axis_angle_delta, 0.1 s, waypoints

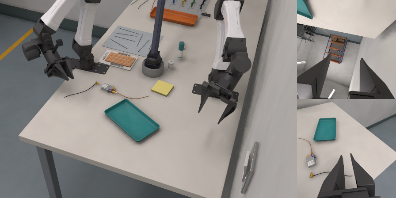R 286 -273 118, 52 67 -52, 84 -51 18, 21. L 365 294 153, 79 -33 -51, 33 94 -9, 75. Camera 1264 280 1028, -71 -17 -68, -26 96 4

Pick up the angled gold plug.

right position: -3.5 4.8 -1.8; rotation: -0.55 0.00 0.83 36.2
